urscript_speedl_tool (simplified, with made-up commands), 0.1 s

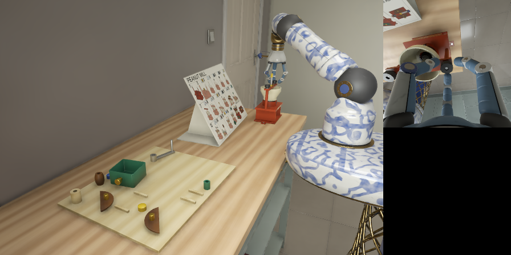R 417 289 1428, -1 100 0, 93 1 36, 34, tips 0 -26 146, 22 11 146, -21 13 146. Base. Camera 475, -1 35 94, 100 2 0

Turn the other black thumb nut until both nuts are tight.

speedl(in_tool([-0.004, -0.001, -0.062, 0.00, 0.00, 0.00]), a=5)
rq_move(191)
set_thumb([0.000, 0.000, 0.000])
set_index([0.000, 0.000, 0.000])
set_middle([0.000, 0.000, 0.000])
set_base([0.000, 0.000, 0.00])
